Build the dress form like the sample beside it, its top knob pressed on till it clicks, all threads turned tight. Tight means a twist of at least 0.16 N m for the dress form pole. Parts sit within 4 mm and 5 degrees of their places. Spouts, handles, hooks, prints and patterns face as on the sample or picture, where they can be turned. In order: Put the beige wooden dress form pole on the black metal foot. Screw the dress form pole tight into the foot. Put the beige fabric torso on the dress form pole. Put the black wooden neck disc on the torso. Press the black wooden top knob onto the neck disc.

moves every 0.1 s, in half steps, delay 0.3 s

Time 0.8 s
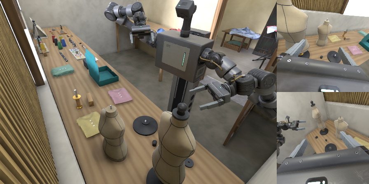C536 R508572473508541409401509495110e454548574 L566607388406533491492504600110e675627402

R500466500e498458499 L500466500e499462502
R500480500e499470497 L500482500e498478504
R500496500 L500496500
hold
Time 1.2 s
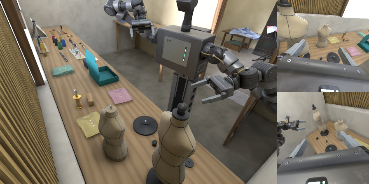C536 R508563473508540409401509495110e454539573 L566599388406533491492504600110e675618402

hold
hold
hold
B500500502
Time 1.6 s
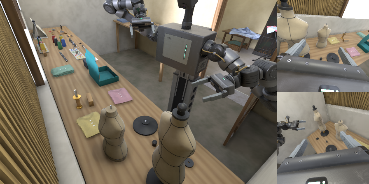C536 R508563473508541409401509495110e454538573 L566598388406533491492504600110e674618402

B500500512
B500500529
L503502499 B500500547
R506502496 L505502498 B500500559
L507502499 B500500564
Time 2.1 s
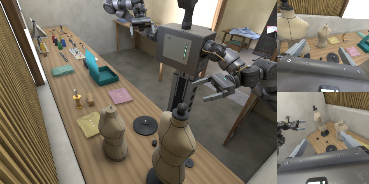C536 R509563472510540409401509493110e452538568 L569598388406534489490504599110e679618405

L504502500 B500500564
B500500556
B500500544
B500500527
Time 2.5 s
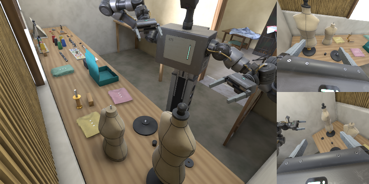C536 R523563458526541412403509476110e449537542 L596598386410533473473504596110e702618424

L496502500
R495502502 L494502499
hold
hold
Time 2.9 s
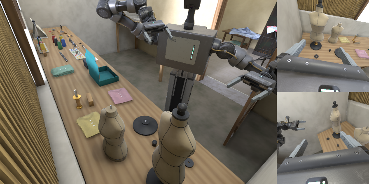C536 R532563451536541416407509465110e449537529 L613598388413533463462504592110e711618434

hold
L502502501
hold
hold
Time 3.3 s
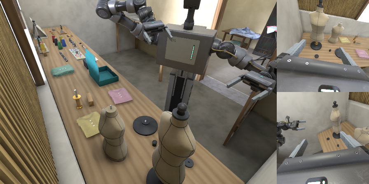C536 R531563451536540416407509465110e449538529 L612598387413533463462504592110e711618434

R489508500502500501500 L491508496501498498500
R477514497503500503500 L483518490503496497462
R457526489507498508500 L466534483508494493500
R435536484511496509460 L452550474511490490500
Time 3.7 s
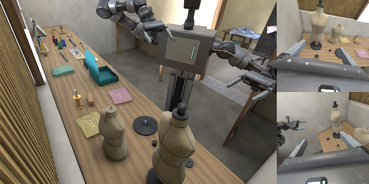C536 R531563451536541416407509465110e449538530 L612598387413533463462504592110e711617433

R415546480514496513460 L440566467512486488500e464474449
R402554478516496514460 L433578464515484487500e435506436
R398558478518496514460 L430586465515482485500e414526429
R398558478518496514460 L434594466516482483500e415522436
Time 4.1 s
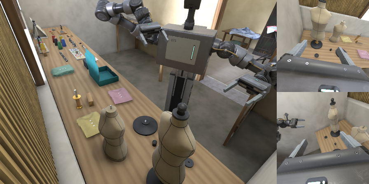C536 R522568449535547419407506464108e443547533 L605605383417540461457501590086e708612427

R395560479517494516472 L442604474514480482500e421524447
R396558482517494516500 L450606480514480484500e432518461
R395560484519494517500 L457612488514480484500e437524470
R395558484519494517500 L463614490515480485500e443520475
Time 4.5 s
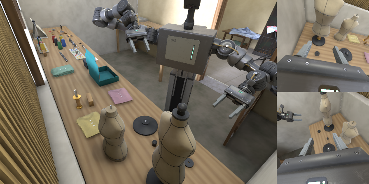C536 R502579444532559426408501461050e438556538 L592622377427553456447496585072e693617415

R395560486519494517500 L470620493515478485500e445528482
R396560487518494514500 L474618495514478484500
R397562491518494514500 L477622498512478483500
R397564496518494514500 L477618498511478485500
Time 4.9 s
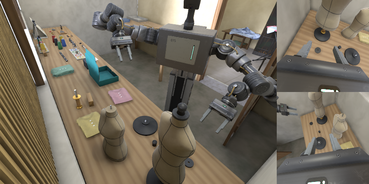C536 R481590441528571436410496457044e437560538 L584644374439564453435495576072e681622411

R399568501518494514500 L477618497511478485500
R401570506519492515500 L481616494511478485500
R404574514519492515500e505496478 L484610491511480485500
R406576519519492515500e507486484 L485594489508482488500
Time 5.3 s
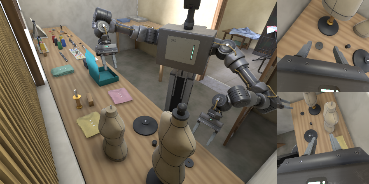C536 R461602439523581446412494452044e437562535 L579667373454574451424496565072e669632411

R411578528518492514500e506490487 L489568491504486491500
R416578535518492514500 L494542495502492495500
R419580543520492513500 L499520497501496498500
R419582549520492513500
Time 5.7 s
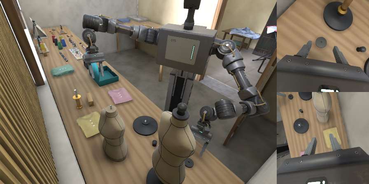C536 R442617442518589459416492446044e438561532 L575687371467581451416499554072e660640413

R421580554520492513500
R422576557519492511500
R420570561519490511500
R417564564519490511500
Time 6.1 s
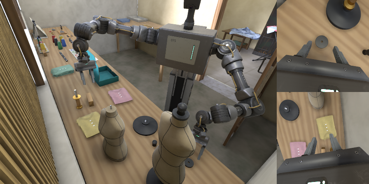C536 R426632451512595471420493440044e438565528 L575691371470582451415500552072e659641413

R413562566521490512500
R413556566521492512500
R422548562519492511500
R432538555516494509500
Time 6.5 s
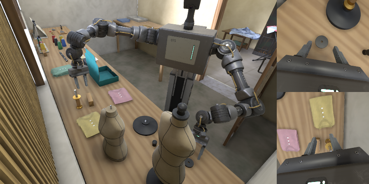C536 R410645463507599485425495434044e438569523 L575691371470582450415500552072e659641413

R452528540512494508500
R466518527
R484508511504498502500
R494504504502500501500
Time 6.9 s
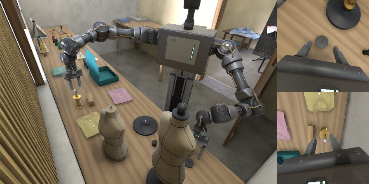C536 R395654475502600497428499430044e440574516 L575691371470582451415500552072e659641413

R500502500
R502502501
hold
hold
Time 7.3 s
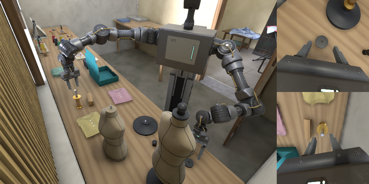C536 R392656477500600500429500429044e441575514 L575691371470582451415500552072e659641413

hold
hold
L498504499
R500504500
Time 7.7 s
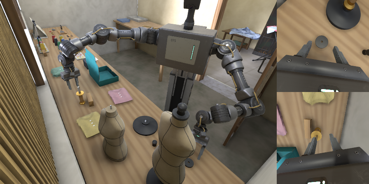C536 R392656477500600500429500429044e440575515 L575690371470582451415500552072e659641413

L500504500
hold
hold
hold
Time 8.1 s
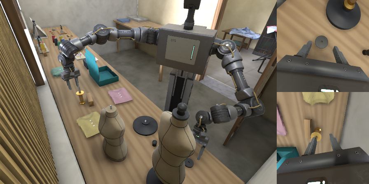C536 R392656477500600500429500429044e440575514 L575691371470582451415500552072e659641413

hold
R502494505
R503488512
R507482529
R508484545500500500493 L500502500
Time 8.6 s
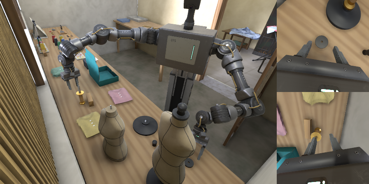C536 R392655477500600500429500429044e440575515 L575691371470582451415500552072e659641413

R510500555
R510524555
R507550538
R504568520
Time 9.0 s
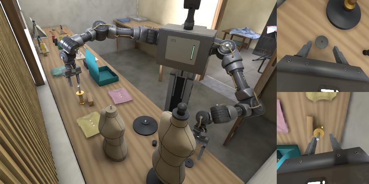C536 R393653485500600500429500429036e437571526 L575691371470582451415500552072e659641413

R502576505
R500574500
R500562500
R502548501
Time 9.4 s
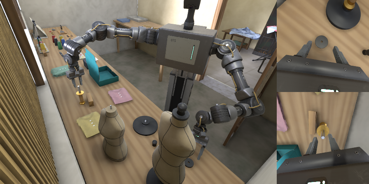C536 R394664490500600500429500429037e434576533 L575691371470582451415500552072e659641413

R502530501
R500518500
hold
hold
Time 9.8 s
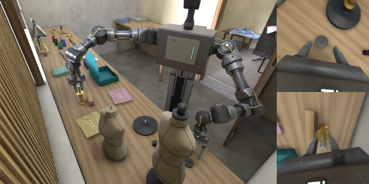C536 R394674490500600500429500429037e434582531 L575691371470582451415500552072e659641413

hold
R500502500500500500463
hold
hold
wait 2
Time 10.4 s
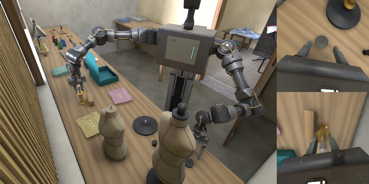C536 R394675490500600500429500429036e434583531 L575691371470582451415500552072e659641413

hold
R501496503
R501488503
R505472498500496500500
R512454492500490500500
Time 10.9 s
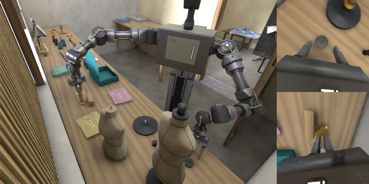C536 R394675490500600500429500429015e434583531 L575691371470582451415500552072e659641413

R529436484500484500500
R546428475500476500500
R566434464500468500500
R583446456500464500500e507452503
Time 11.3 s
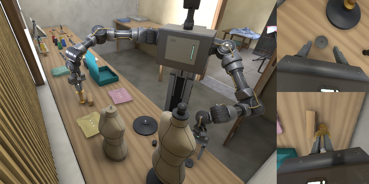C536 R396669489500600500432500426015e434577533 L574691371470582451415500552072e659641413

R595460450500464500500e509460491
R601472446500462500500e510468483
R601480445501462498500e512474473
R603486445501462498500
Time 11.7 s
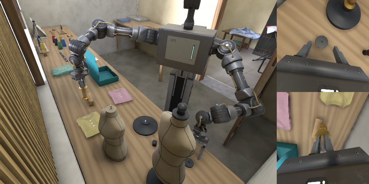C536 R409656482500600500449500414015e435569534 L575691371470582451415500552072e659641413

R606488444501462498500
R605490446500462500500
R605492446500462500500
R605494446500462500500
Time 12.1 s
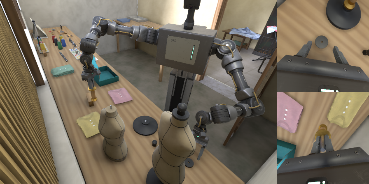C536 R429652471500600501473500404015e438565527 L575691371470582451415500552072e659641413

R607494447501462498500
R606494449501462498500
R607496451499462497500e538484434
R609496452498462499500e544482432
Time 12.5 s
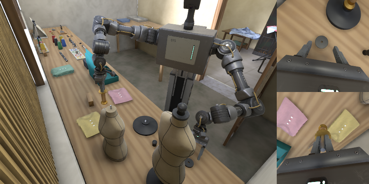C536 R450651460499600501499501400015e443562515 L575691371470582451415500552072e659641413

R608498454500464500500e549484430
R610498455500464500500e554488428
R611500458500462500500e558490429
R611500458500462500500e561490433
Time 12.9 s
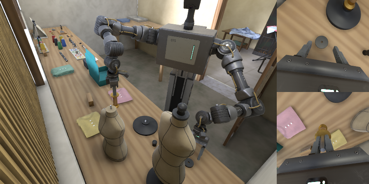C536 R471650451500600500525500403015e451560502 L575691371470582450415500552072e659641413

R610500459501462498500e568492432
R610500459501462498500e573492434
R603500461498464499500
R592500465498468499500
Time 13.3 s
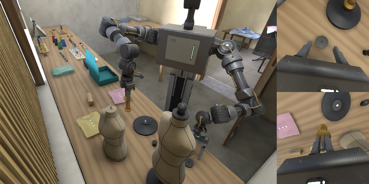C536 R493650442499600501549501413015e463558488 L575691371470582451415500552072e659641413

R571500473500476500500
R548500482500484500500
R526500490500490500500
hold
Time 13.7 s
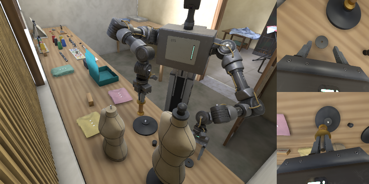C536 R512650435500600500568500426015e477558477 L575691371470582451415500552072e659641413

R502500501
hold
hold
R500506500
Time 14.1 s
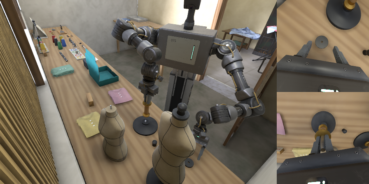C536 R517650433500600501572501431015e480558475 L575691371470582451415500552072e659641413

R498516499
R499532497
R499544497
R499548497
R499544497
